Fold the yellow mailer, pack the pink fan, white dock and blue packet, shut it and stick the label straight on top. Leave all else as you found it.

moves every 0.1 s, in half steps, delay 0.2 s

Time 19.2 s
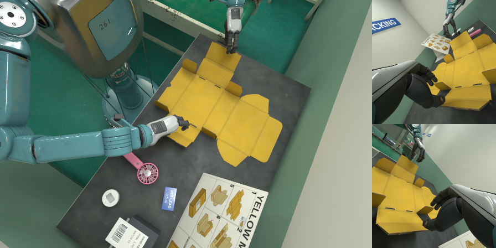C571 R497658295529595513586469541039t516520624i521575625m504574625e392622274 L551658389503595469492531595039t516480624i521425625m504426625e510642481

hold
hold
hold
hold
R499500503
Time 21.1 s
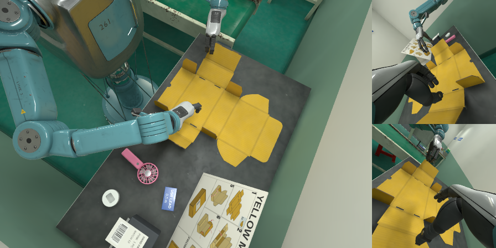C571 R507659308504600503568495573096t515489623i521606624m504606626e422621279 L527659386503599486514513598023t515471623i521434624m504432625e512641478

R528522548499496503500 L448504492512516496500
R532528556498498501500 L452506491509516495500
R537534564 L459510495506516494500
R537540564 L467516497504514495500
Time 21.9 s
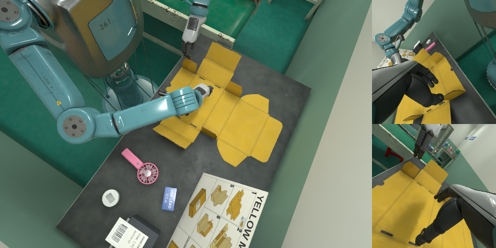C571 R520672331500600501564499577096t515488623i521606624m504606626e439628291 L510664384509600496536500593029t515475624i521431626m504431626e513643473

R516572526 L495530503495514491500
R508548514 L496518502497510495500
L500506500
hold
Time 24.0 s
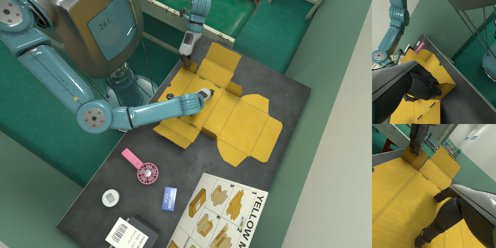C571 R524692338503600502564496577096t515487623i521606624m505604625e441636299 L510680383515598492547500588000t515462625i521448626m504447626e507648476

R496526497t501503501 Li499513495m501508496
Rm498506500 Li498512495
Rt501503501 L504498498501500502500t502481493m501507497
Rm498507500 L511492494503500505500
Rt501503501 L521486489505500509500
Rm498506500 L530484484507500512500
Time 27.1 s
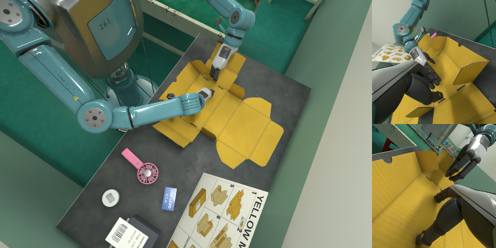C571 R525692338503600502564497577096t515489622i521606624m505602626e442636299 L543673365509599495547500588026t515474625i522434625m504433626e520639448

Rm499498501 L541496478482500466500i500499500
Rm499499501 L539498479482500466500
Rm500500501 L535500481484500470500
Rt503503501m500500501 L521500489490500481500
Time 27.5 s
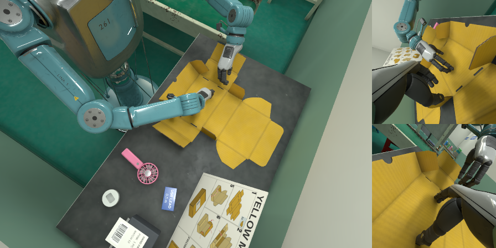C571 R524692338503600502564496577096t515489622i521606624m504602626e442636299 L552671359534592482547500589030t515476625i521432625m504431625e519641450

Rm500501501
Rm499502501
hold
Rm499503501
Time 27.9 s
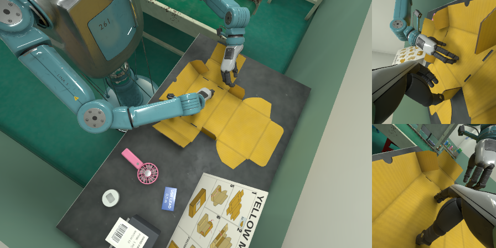C571 R524692338503600502564497577096t515490623i521606624m504603626e442636299 L556670357545586477547500589030t515476625i521431625m504431625e518642451

Rm499504501
L504504498
Rt504502500m499505500 L505506497
Rm499505500
Rm499506500
hold
Rm499506500
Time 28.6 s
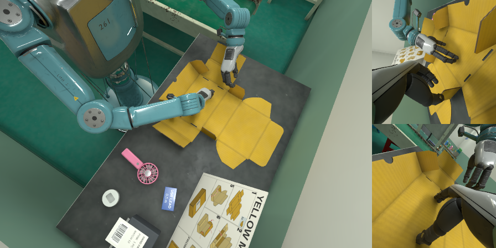C571 R524692337503600501564497577096t515491622i521606624m505604626e442636299 L556671357545586477547500589030t515476625i521431625m504431625e518642450

hold
Rm498507500
hold
Rm498508500
Rm499506499
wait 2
Rt504502501m499502500
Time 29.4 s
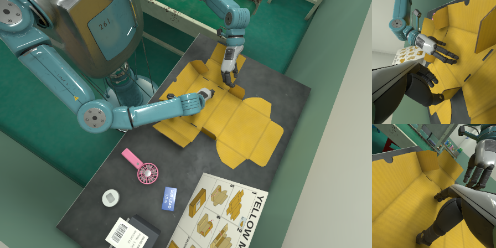C571 R524692337502600501564498577096t515490622i521606624m504610625e442636299 L556671357544586477547500589030t515476625i521431625m504431625e518642450

Rm499501500
Rm499500501
Rm500500501
Rm500500501
Rm500499501
hold
hold
Rm500498501
hold
Rm500497501
hold
Rm500496501
hold
hold
Rm500495502
hold
Rm500494502
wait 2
Rt504503500m501493502
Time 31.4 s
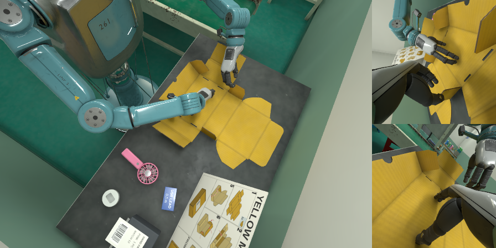C571 R525692338503600501564498577096t516489622i521606624m504608625e442636299 L556671357544586477547500589030t515476625i521431625m504431625e518642450

hold
L504502498
Rm500492502 L512502493500506500500
L522500486500512500500
Rm500491502 L520502487500510500500
hold
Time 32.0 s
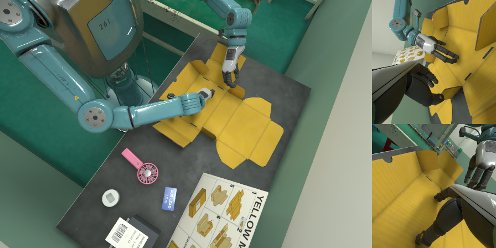C571 R525692337503600501564497577096t516489622i521606624m504608625e442636299 L559671355544586475550500586030t515476625i521431625m504431625e519640448

hold
Rm501490502
Lt500497500m500501500
Rm501489502 L509516495t500493500i500504500m500505500
Rt503503501 L518534491
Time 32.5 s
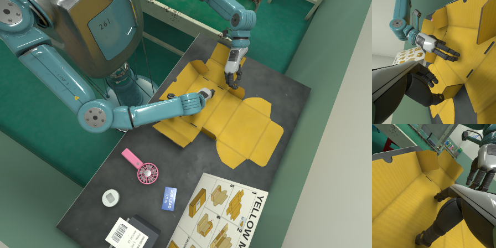C571 R525692337503600501564497577096t516489622i521606624m504608625e442636299 L559671355543586474552500586030t515476625i521431625m504431625e519640447

L522546486t500494500i500504500m500505500
Rm500489502 L522546486t500495500i500504500m500505500
Rm500489502 L517532489t500495500i500504500m500505500
L508514494t500495500i500504500m500505500
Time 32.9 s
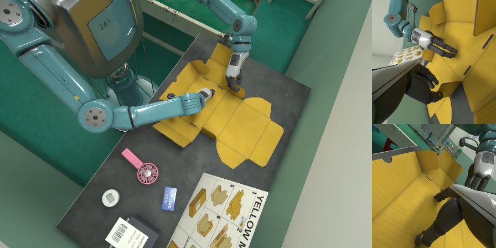C571 R525692338503600501564497577096t516488622i521606624m504608625e442636299 L563678353543586474552500586017t515468625i521435625m504436625e518641442

Rm501489502 Lt500495500i500504500m500505500
Rm501488502 Lt500494500i500504500m500505500
Lt500494500i500505500m500505500
Li500505500m500505500
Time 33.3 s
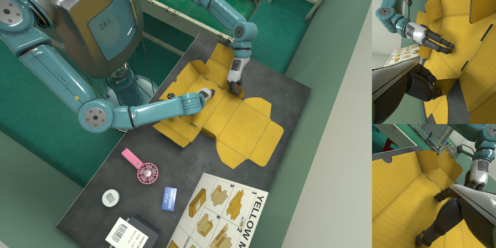C571 R525692338503600501564497577096t516488622i521606624m504607625e442636299 L564681352543586474552500586006t515463625i521440625m504443625e518641441

Lt500498499i500505500m500501500
Li500505500
Rm501487503 Lt500492497i500503499m501504498
Lt501482494i499508496m501507497
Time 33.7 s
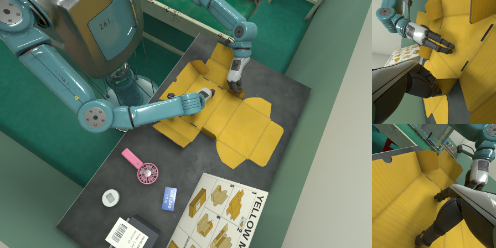C571 R525692338503600501564497577096t516488622i521606624m504607625e442636299 L564681352543586474552500586001t515461625i521445626m504445626e518641441

Lt503474490i499513494m501509496
Rt503504500m501487502 Lt503474489i499514494m500509496
Lm500510495
Lt503476489i498514493
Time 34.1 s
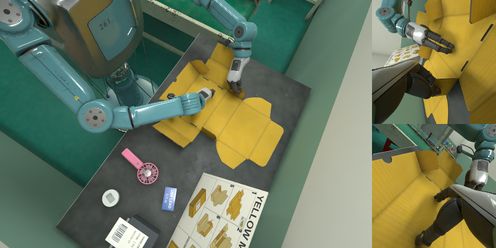C571 R525692338503600502564497577096t516488622i521606624m504607625e442636299 L564681352543586474552500586000t515458625i522446625m505446626e518641441

L500502500
Rm501486502 L496498505
L489492508501500502500
L480488513
Rt502503501 L473488517502500504500
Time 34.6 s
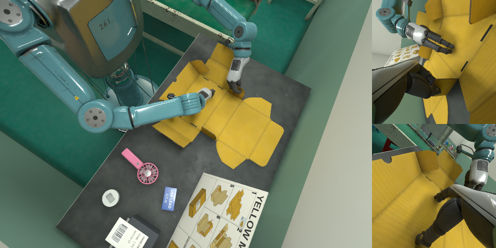C571 R525692338503600502564497577096t516489621i521606624m504607625e442636299 L564680352543586474552500586000t515458625i521446625m504446626e518641443

L467490522503500505500
L460494526504500507500
L456504528
L454514529
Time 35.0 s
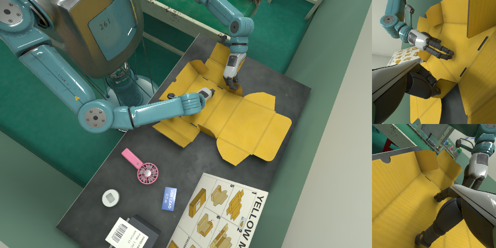C571 R525692338503600502564497577096t517489622i521606624m505606625e442636299 L558678356542587474552500586000t514459625i520447625m504446625e518643449

Rm499487502 L455526531502500499500
L459534529500500496500
L474530519t508475489m501509496
Rm499488501 L489520508
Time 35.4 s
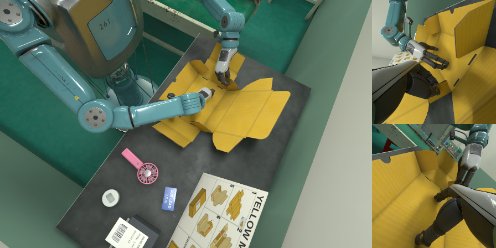C571 R525692338503600502563497577096t516489622i521606624m505606625e442636300 L549679362543587474552500586000t512459624i520447625m504446625e514646458

hold
hold
Rm499492502
hold
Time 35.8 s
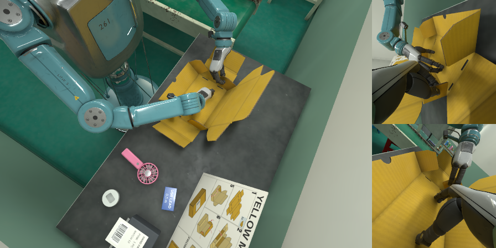C571 R525692338503600502563497577096t516489622i521606624m504603625e442636299 L547681363544586473552500586000t512459624i520447625m504446625e513647459

Rm500493502 Lt509475489
Rm500494502
hold
Rm499495502
hold
Rm499496501
Rm499497501
Lt510475489
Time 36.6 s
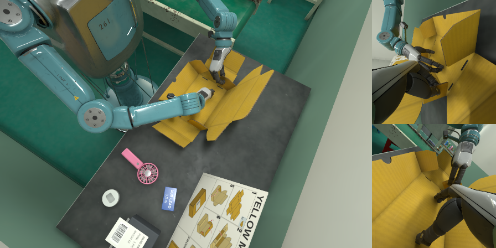C571 R524692338503600502563497577096t516490622i521606624m504604625e442636299 L547681363544586474552500586000t513459625i520447625m504446625e513647459

Rm499498501
hold
Rm499499501
hold
Rm499499502
Rm499500502
Rt502504502m499498501
Rt500514503i500495501m500493500 L495516503t511467483i499518491m501511495
Rt499519502i500489501m500490499 L488526504502498504500t512465481i499520490m501512494
R494516497t499518502i500487501m500488500 L483532507502496504500
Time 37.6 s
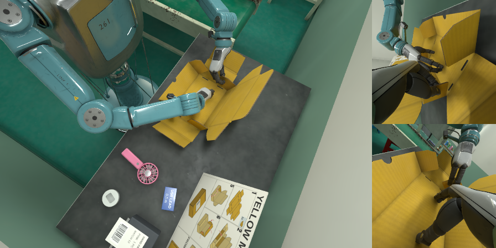C571 R524692338503600502563497577096t516491623i521605624m504604626e442636299 L547681363544586474552500586000t513459625i520447625m504446625e513647459

R494496497i500488500m500486501 L481536508
R493470504501502502500t500516501i500488500m500486501 L487534505501498502500
R489440513502506499500t501511500i500489500m500488500 L496526505501498497500
R480428522502512499500t500507500i500496500m500489500 L500522504501498497500
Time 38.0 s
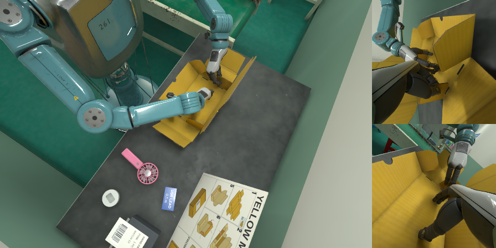C571 R523691337501600500564499577071t515505625i521589626m504592625e441635298 L543685364544586474550500586000t515458624i521446625m504446625e511650461

R472434528504520498500t500501500i500496500m500495500 L500524504501500497500
R464450539504530495500t500498500i500499500m500501500e471490470 L500524504499500498500
R458468549503540494500t501513499i500490499m500496499
R455478556505546493500t500502500i500498500m500497500 L502524504t504466482
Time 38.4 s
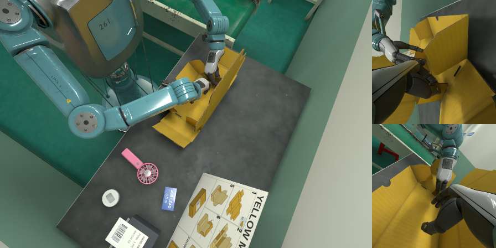C571 R518676343503600502572497569054t515513625i521582626m504581625e436632292 L543686364547583472550500587000t515458624i521446625m504446625e509651463

R452482559507546492500t500509499i500494499m500495499
R454482558506546490500t500495500i500503500m500500501
R456484558506548490500t500496500m500501500
R464494551506544490500
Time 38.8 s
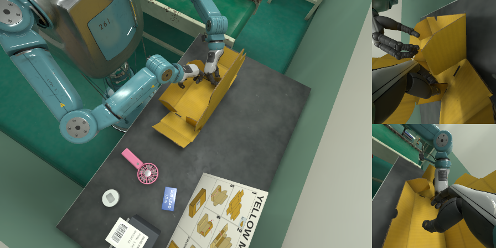C571 R508671355510599503590490542043t515519624i521576625m504578625e431638293 L543686364548583471550501587000t514458624i521446625m504446625e509651463

R473510544505534493500
R489534535503522496500
R502558526
R515558510500506500500
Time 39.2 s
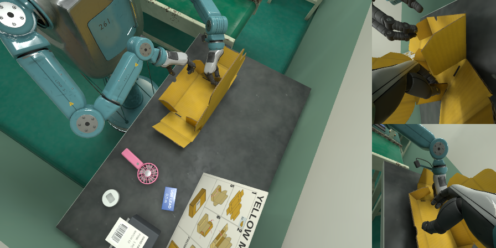C571 R501671366517599503597483515049t515515624i521579625m504579625e431648302 L543686364548583471550501587000t514458624i521446625m504446625e509651463

R525540491500512500500
R533512480500520500500
R536488474500526500500
R539478468500528500500t498504500e524492512
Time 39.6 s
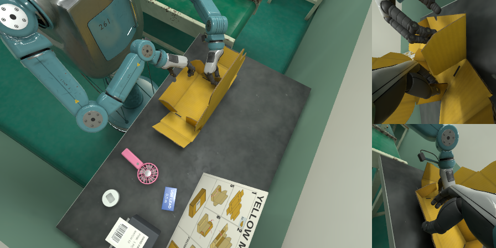C571 R504681367517598501598483506051t516513624i521579625m504579625e430652306 L543686364548583471550501587000t514458624i521446625m504446625e509651463

R542480464500530500500t497507500e527490513
R538486466499528498500t497507500
R538494469497526499500t497506500
R533502473498520501500t497506499
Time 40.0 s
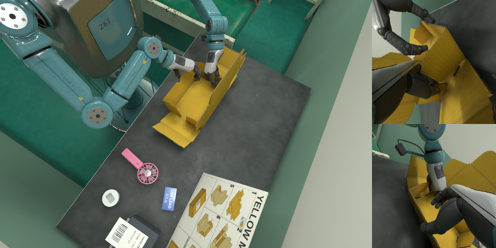C571 R512676361517599498597483486053t516511624i521579625m504579625e435651309 L543686364548583471550501587000t514458624i521446625m504446625e509651463

R531504477500512500500t497507499
R521506484500506500500
R511504492t498506500
R506504494t498507500
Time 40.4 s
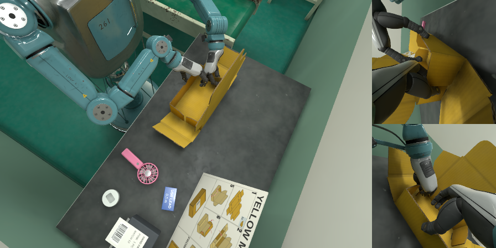C571 R517676356516599496595483474052t515513624i521579625m504579625e438650311 L543686364548583471550501587000t514458624i521446625m504446625e509651463

Rt499508500
Rt499509500
Rt499510500 L502524504503500496500
L500524504495500487500
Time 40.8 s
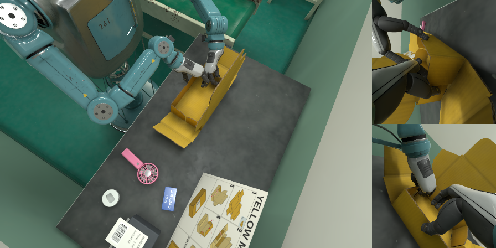C571 R518676356516599496595483473053t515511624i521579625m504579625e438650312 L543686364548583471550501587000t514458624i520446625m504446625e509651463

Rt499511499 L498526505491500480500
L498526505490500478500
Rt499511499 L498526505490500476500
Rt499511499 L498526505488500477500
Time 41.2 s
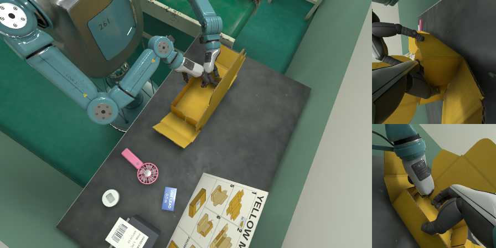C571 R518676356516599496595483473052t515512625i521579625m504579625e438650312 L543686364559573466550501587000t513458624i520446625m504446625e505653467

L498526505490500476500m501514493
Rt499512499 L497526504490500476500
L499524503493500483500
L500524504498500492500
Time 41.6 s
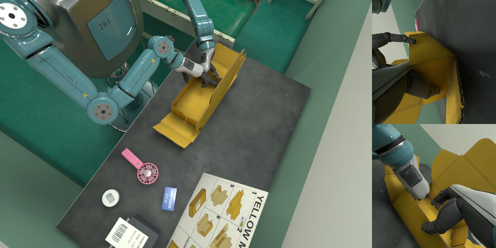C571 R518676356516599496595483473051t515513624i521579625m504579625e438650312 L543687364571557459550501587000t513458624i521447625m508446626e499657471

Rt499512499
Rt499513499
Rt499511499
R498502501499498498500t500503500i500495500m500495500
R489498508499494498500t500501500
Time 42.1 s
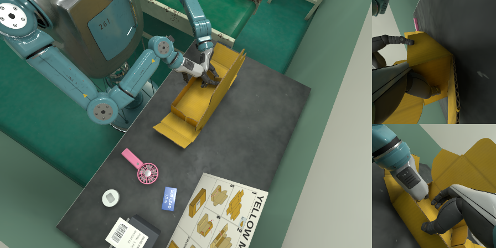C571 R518676356516599496595483473051t515513624i521579625m504579625e438650312 L543686364572556459549501587000t514458624i521447625m509446626e498657471

R481478499i500495500
R477448478500500500500t500502500i500499500m500501500e498482471
R478432455499498498500t501512498i500495499m500498499 L502524504498500492500
R480438441498490496500t500503500i500499500m500498500 L502524504497500490500
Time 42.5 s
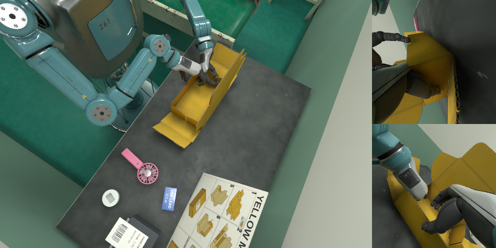C571 R514671354517598496595482475045t515514625i521574625m504575625e437649309 L543686364572556458549501587000t514458624i521447625m509446626e498657471

R479458427498476492500t500501500m500500501 L500524504496502488500
R477480415495462487500t500511498i500492499m500496500 L500524504494502485500
R474494405494454485500t500502500i500500501m500498500 L500524504493500483500
R476496404493450483500t500509499i500495499m500496499e378438411 L501526506493500483500
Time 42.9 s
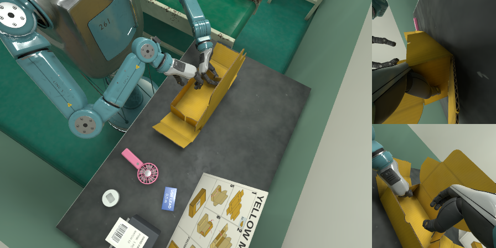C571 R509661339524597497597476491036t515521624i521570625m504574625e425643293 L543686364573554458549501587000t515458624i521447625m509446626e497658472

R478496403495448482500t500496501i500504500m500501500 L501526506493502483500
R478498403495448482500i500503500 L503528505492502481500
R481498413496456484500
R486496428497464486500
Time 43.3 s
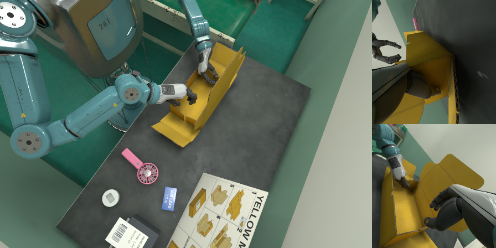C571 R504660319536593503589465528032t515524624i521570625m504572625e401628277 L542685364575550457550501587000t515458624i521447625m509446626e496658472

R489498438497470490500e470460486 L503532505495500487500
R490498439497472490500e478492498 L503532505496500488500
R489498438496470488500e483520507
R488498436496466488500e494530510 L502532504496502488500
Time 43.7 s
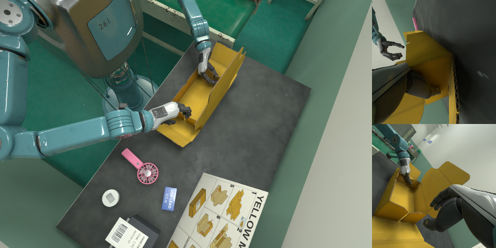C571 R501659305542590510577458549035t515522624i521572625m504572625e393620274 L542685364575551457549501587000t514458624i521447625m509446626e496658472

R485500433496464488500 L502532504496502488500
R478506425497466486500 L503532505497500490500
R471516425500474487500 L503532505
R469530433502486492500
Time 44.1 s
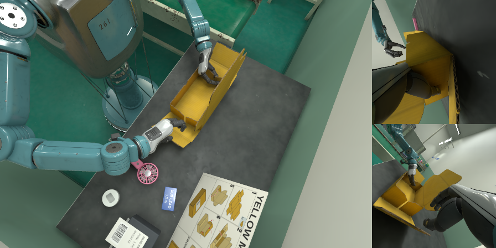C571 R497659290547586519558453566035t515522624i521572625m504573625e393625276 L543686364574553458549500587000t514458624i521447625m509446626e497658472

R474544451
R489562474500500500500
R499564494500500500500
R504540503
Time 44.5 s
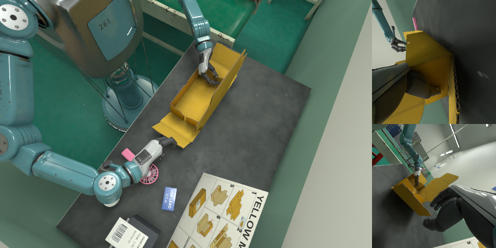C571 R491667279550584523552450569035t515522624i521572625m504573625e394630278 L543686364574553458549500587000t514458624i521447625m509446626e497658471

hold
hold
hold
hold
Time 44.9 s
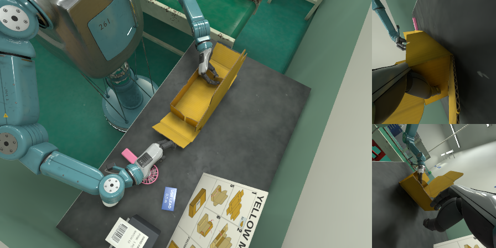C571 R491672280550584523552450569035t515522624i521572625m504573625e395632279 L543686364574553458549500587000t514458624i521447625m509446626e497658471

R504502498
hold
R504502498
hold
hold
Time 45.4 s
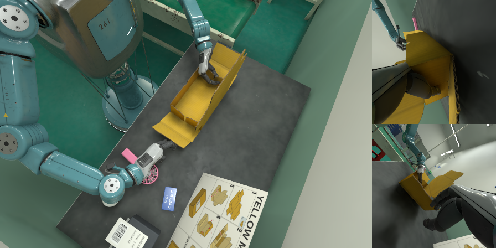C571 R492672280550584523552450569035t515522624i521572625m504573625e395632279 L543686364574553458549500587000t514458624i521447625m509446626e497658471

R521492532499502498500e498494496
R540482562498502496500
R547476575498502496500
R546474573496502497500
R548476572495504496500m500500501 L500530504493502488500
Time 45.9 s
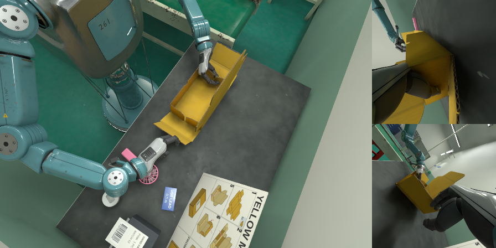C571 R497670288551583522552450569035t515522624i521572625m504572625e396632278 L543686364574553458549500587000t514458625i521447625m509446626e497658471

R548482572495504496500
R547494570495504496500i500501500e528502501
R541504564494504497500e530500502
R535518556488504499500e529498503
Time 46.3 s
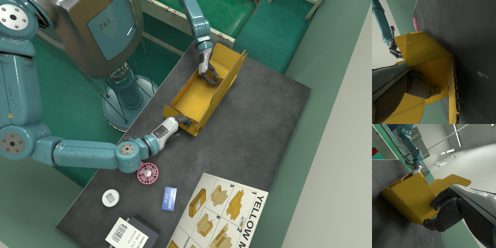C571 R507665303554582518552451569035t515522624i521571625m504572626e400632279 L543686364573553458549501587000t514458625i521447625m509446626e497658472

R528528544483504502500e530494500
R522538533476504506500i500501501e532486496
R516544526472502511500e535482497
R511548517468502512500i501501501
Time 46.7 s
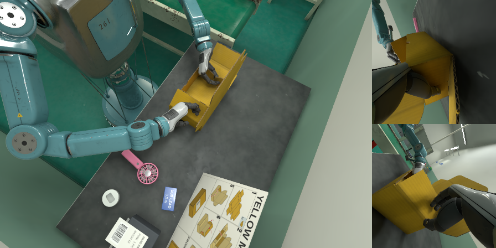C571 R513669314554583508555458572035t515522624i521572625m504572626e407631279 L543686364573553458549501587000t514458625i521447625m509446626e497658471

R509548513466502513500
R507546510467502515500
R507542505470502516500
R505526502481502510500
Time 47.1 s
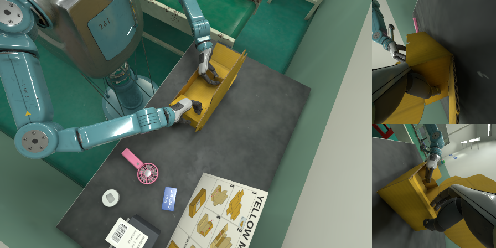C571 R515678317547587487558480579036t515522624i521574626m504572626e414629280 L543686364573553458549501587000t514458625i521447625m509446626e497658471

R504512498i500499499
Ri500498499
hold
R502504499498500501500t500502500i500499500m500496500
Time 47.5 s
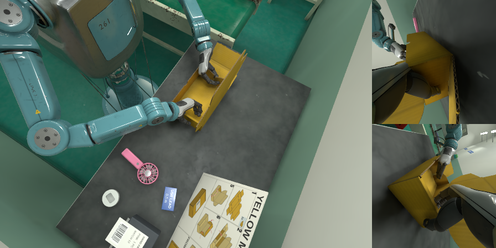C571 R515682317542588477560492580036t515522624i522574626m504572626e417630281 L543686364573553458549501587000t514458625i521447625m509446626e497658471

R500510500497500504500t500504500m500494500
R497518499496500505500t500504500m500494500
R497520499495500503500t500504500m500500499
R496520497495500503500t500504500
